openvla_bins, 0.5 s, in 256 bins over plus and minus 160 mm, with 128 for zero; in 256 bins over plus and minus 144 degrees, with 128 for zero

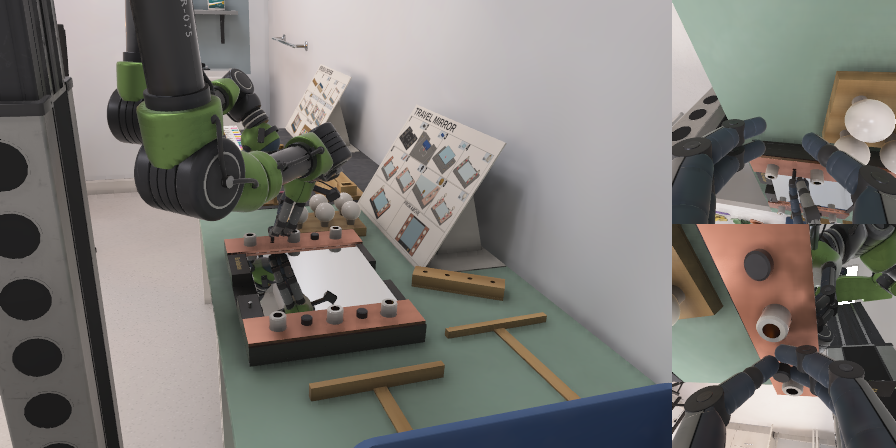R -116 9 1142, -39 80 46, 13 55 -83, 2, tips 0 -13 145, 12 1 144, -12 12 147. L -182 -82 1291, -6 100 -6, 98 7 17, 33, tips 0 25 145, 12 -24 147, -12 -24 146. Base. Camera 505, 3 -93 -37

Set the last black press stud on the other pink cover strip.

128 135 131 128 128 128 0 128 128 128 128 128 128 128 128 128 128 128 128 128 128 128 65 128 128 128 128 128 128 128 128 128 128 128 128
